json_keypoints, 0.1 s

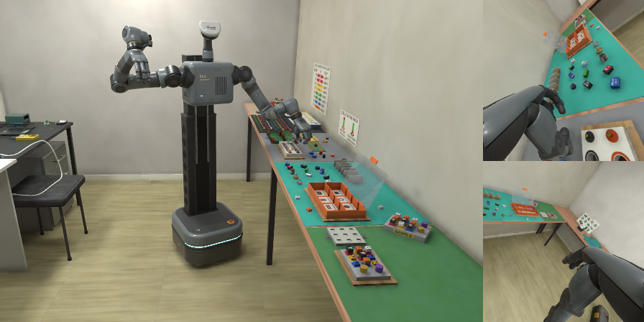R 353 -458 434, 0 0 -100, 100 0 0, 96, tips 17 -13 122, 29 106 123, 6 107 125, -18 107 121. L 592 324 91, 3 16 -99, -100 -7 -4, 14, tips 17 -25 107, 26 -67 109, 6 -44 75, -13 -41 67. Base. Camera 2063 -862 644, -83 45 -34, 47 88 2
{"right": {"points": [353.1, -458.5, 553.7, 295.0, -458.4, 433.7, 411.0, -458.4, 433.7], "thumb": [16.8, -12.7, 121.9], "index": [29.1, 106.0, 123.5], "middle": [5.6, 107.0, 124.6], "ring": [-18.0, 106.8, 121.1]}, "left": {"points": [589.0, 305.5, 209.7, 575.6, 323.0, 90.5, 609.2, 325.2, 91.8], "thumb": [16.8, -25.4, 107.5], "index": [25.8, -67.5, 109.2], "middle": [5.6, -43.7, 74.8], "ring": [-13.1, -40.5, 66.8]}, "base": [0.0, 0.0, 0.000]}

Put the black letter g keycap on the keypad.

{"right": {"points": [352.5, -457.7, 554.1, 294.5, -457.7, 434.1, 410.5, -457.7, 434.1]}, "left": {"points": [565.7, 340.3, 212.1, 553.1, 361.7, 93.5, 586.6, 362.4, 94.8], "thumb": [16.9, -25.2, 107.5], "index": [25.6, -67.5, 109.1], "middle": [5.6, -43.8, 74.2], "ring": [-13.1, -40.5, 67.0]}}
